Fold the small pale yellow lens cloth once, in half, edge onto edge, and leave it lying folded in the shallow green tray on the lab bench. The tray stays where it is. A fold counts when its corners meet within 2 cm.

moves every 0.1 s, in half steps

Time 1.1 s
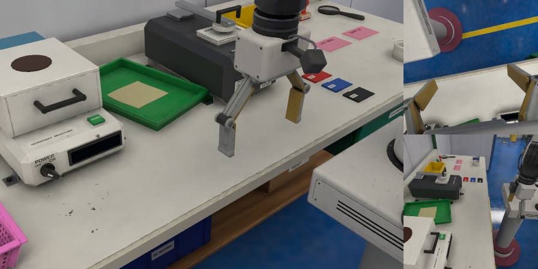C533 R529606406500600500425500434144

R500500500500500500460
R492502515500500500460
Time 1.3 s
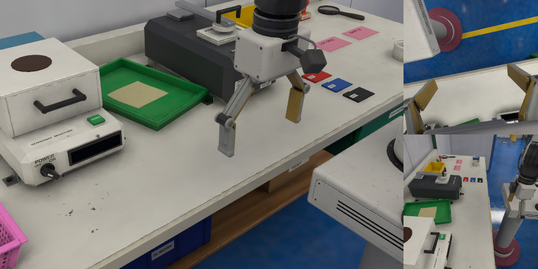C533 R529606406500600500425500434144

R478504536502498500460
R461508564501496502460
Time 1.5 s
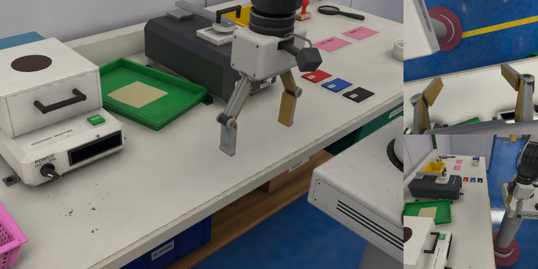C533 R527606409500600500425500434111

R446512589501494502460
R435514607503494503468
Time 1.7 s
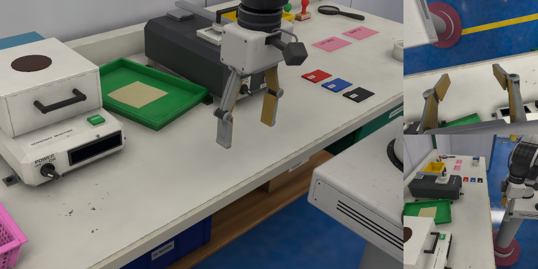C533 R523607417499600500426500433084

R431516615503494503500
R431516616505494503500
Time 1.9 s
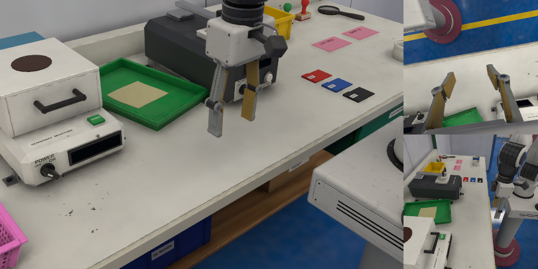C533 R517608426499600501427500431071

R430518618
R428518618505494503500
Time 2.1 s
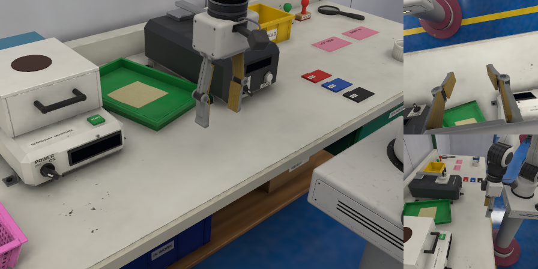C533 R512610436498600501428500431071

R428520618
R428520618505494505500
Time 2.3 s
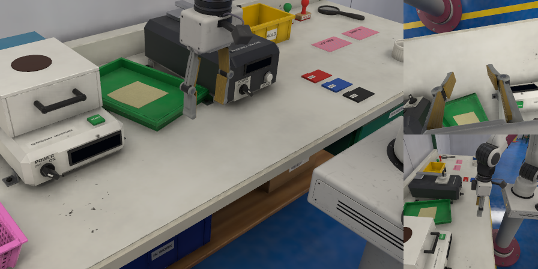C533 R506611445498600502429500429071

R428520618505494505500
R431522616505494505500
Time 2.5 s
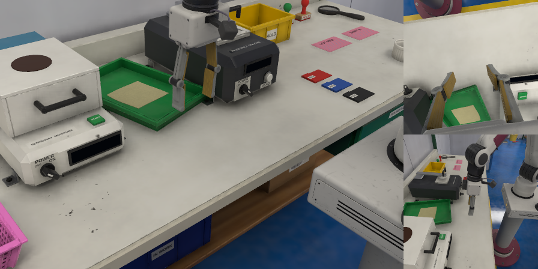C533 R500613455496600503430499428071

R429522616505494503500
R431524616505494503500
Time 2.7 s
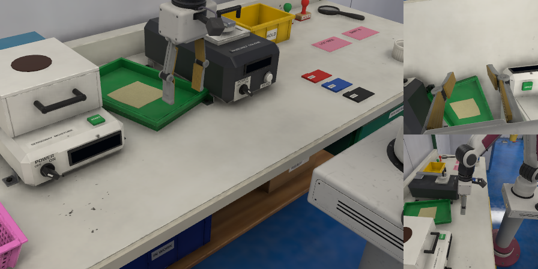C533 R495615464496600504432500427071

R429526616
R431528615503494503500
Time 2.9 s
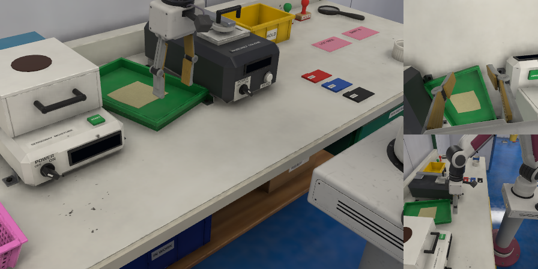C533 R489617474495600504433500426071

R429530614503494505500
R431532615505494505500
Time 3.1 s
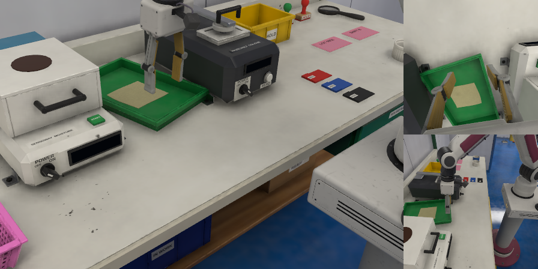C533 R483619483494600504434500425071

R431536615505494505500
R432542613
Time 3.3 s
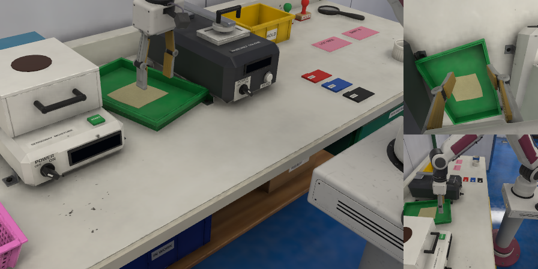C533 R478622492493600505435500424071

R433546609505494503500
R437554601
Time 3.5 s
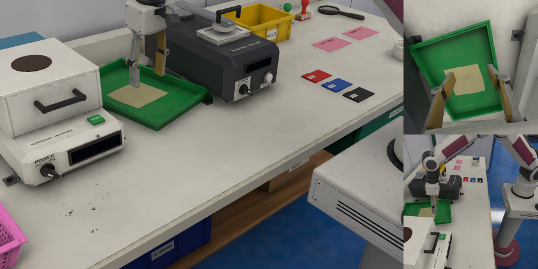C533 R473626501493600506436500423071

R443560593505494505500
R454564573
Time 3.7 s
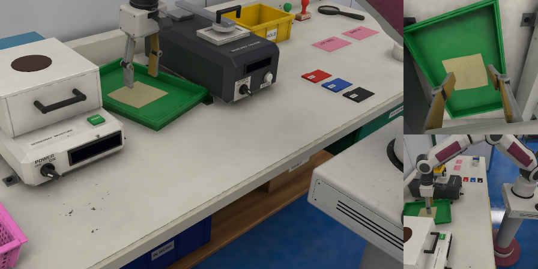C533 R468631509492599507438500422071

R469562550503494505500
R483548527503496503500
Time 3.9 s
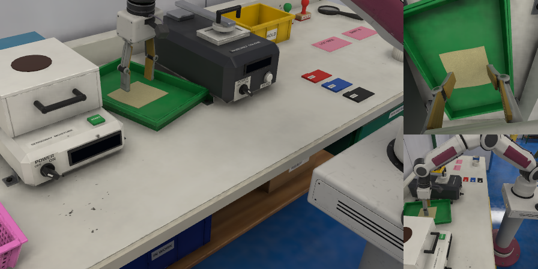C533 R465636513491599507439500421071

R493528513
hold
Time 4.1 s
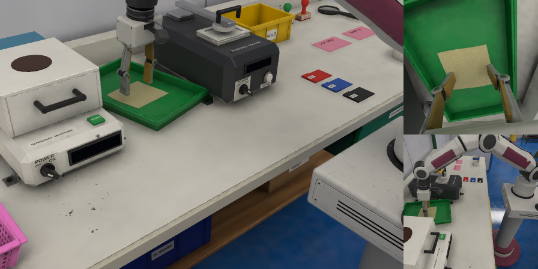C533 R465638514490599508439500421071

hold
hold
R500500500500500500503
